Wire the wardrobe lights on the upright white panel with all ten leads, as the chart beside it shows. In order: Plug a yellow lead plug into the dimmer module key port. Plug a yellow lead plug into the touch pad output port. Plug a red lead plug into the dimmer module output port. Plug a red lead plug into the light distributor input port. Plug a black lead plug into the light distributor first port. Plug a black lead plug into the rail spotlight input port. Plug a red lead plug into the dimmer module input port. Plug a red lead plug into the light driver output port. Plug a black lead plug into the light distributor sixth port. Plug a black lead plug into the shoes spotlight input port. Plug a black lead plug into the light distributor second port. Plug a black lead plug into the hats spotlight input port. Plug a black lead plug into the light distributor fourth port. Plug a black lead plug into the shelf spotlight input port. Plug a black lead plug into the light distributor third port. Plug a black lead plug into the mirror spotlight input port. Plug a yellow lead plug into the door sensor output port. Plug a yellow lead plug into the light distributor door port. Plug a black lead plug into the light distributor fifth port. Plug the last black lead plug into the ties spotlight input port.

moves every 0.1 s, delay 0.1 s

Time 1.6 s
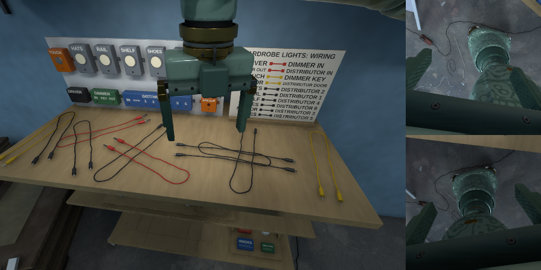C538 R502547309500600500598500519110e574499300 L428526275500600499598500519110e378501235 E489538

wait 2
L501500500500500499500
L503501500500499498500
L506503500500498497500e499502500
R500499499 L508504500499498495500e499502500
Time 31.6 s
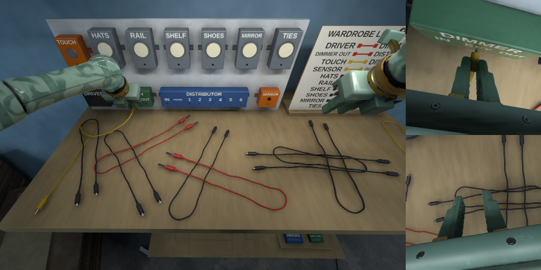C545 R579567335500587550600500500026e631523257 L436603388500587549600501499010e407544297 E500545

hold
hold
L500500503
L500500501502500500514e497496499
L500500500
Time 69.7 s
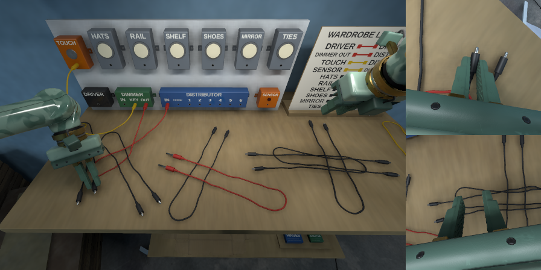C545 R579568335500587550600500500026e631523257 L427610310522587456411500454011e379546274 E500545

L518465514508479506500
L524469518511473509500
L529474520512470510500
L534481519510468510500
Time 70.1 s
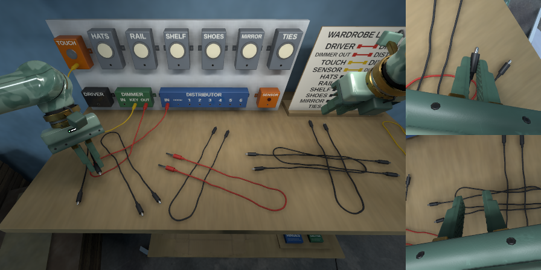C545 R579568335500587550600500500026e631523257 L434596316524593472427499432011e378539274 E500545

L537486518507468509500
L539490516504468506500
L540493516502467502500e521486520
L540497518500467497500e522489519
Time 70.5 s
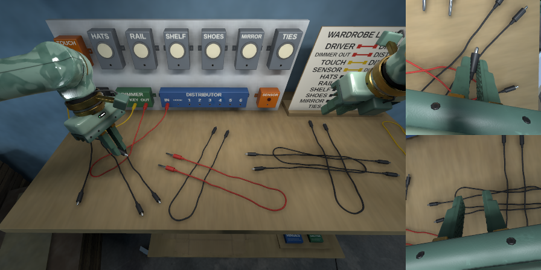C545 R579568335500587550600500500026e631523257 L449590323519598492465500406011e384532281 E500545

L540499521500468493500
L537501526501468490500
L534504530503468488500
L529504535504468488500
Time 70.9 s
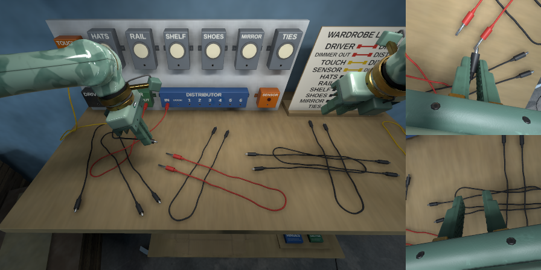C545 R579568335500587550600500500026e631523257 L466590332527596503512500401011e393530288 E500545

L525505539505468488500
L521505542507467489500
L517506543508467491500
L512505544506468494500
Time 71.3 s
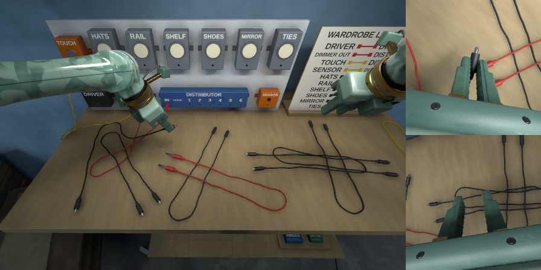C545 R579568335500587550600500500026e631523257 L478592348536590524555500417011e400533293 E500545

L508506544504468497500
L505507543502467499500
L502507542502467500500e542498515
L499506537501467501500e545497513
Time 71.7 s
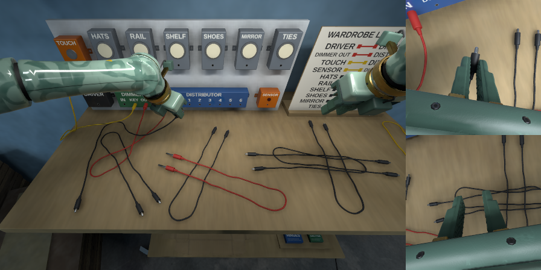C545 R579568335500587550600500500026e631523257 L482595367525587543587499451011e413533299 E500545

L497504531501469501500
L497502521501476500500
L497502513501483500500
L497501506
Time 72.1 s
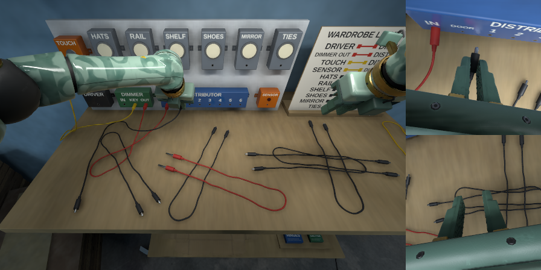C545 R579568335500587550600500500026e631523257 L482597380505587549600500491011e430533303 E500545

hold
hold
L499500499500499500500
hold
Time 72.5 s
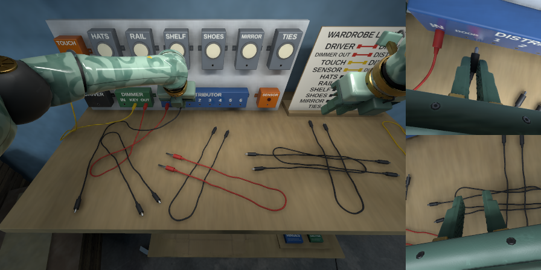C545 R579568335500587550600500500026e631523257 L482598381501587550600500498011e432533303 E500545

L502500500
L507501500501500500500
L511505500502500500500
L514510500503500500500
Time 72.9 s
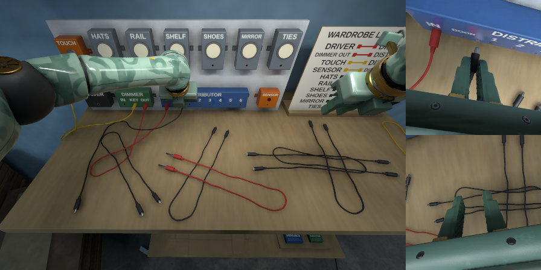C545 R579568335500587550600500500026e631523257 L484598382500586551600500499011e434534304 E500545

L514513502503500500500
L509512505503500500500
L505509507
L501504507
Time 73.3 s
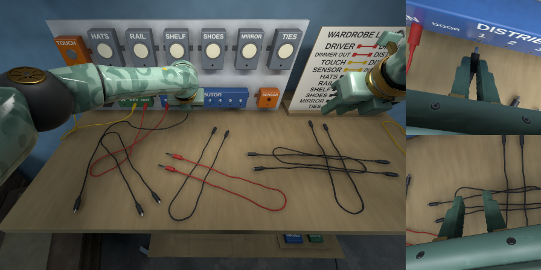C545 R579568335500587550600500500026e631523257 L488604383500584554600500499011e439538304 E500545

L500500506
L500499506
L500499507
L500500508
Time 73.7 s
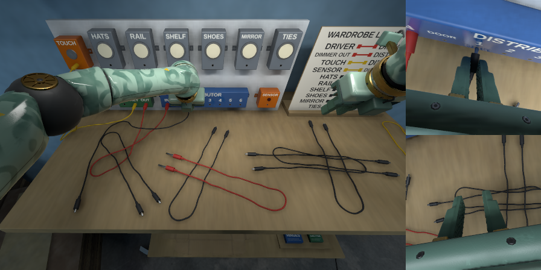C545 R579568335500587550600500500026e631523257 L489604386500584554600500499011e442540304 E500545

L500500510
L499500510
L499500510
hold
